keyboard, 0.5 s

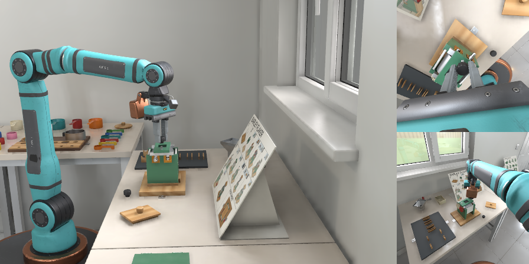R -139 405 1559, 0 100 0, -63 0 -78, 24. Camera 586, 0 24 97, 100 2 0

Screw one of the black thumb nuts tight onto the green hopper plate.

> d1 f11 w1 x24
